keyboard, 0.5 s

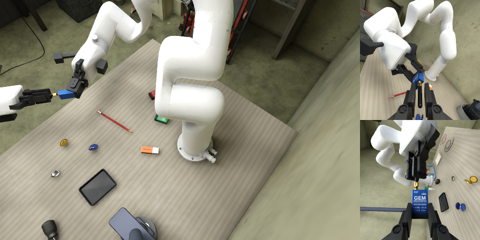R -317 569 426, -23 5 -97, -18 98 10, 29. L -401 549 379, 95 14 29, 32 -49 -81, 16. Camera 757, 0 88 48, 100 0 0

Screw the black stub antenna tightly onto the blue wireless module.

R> x29 L> d1 f1 k58 q9 l18
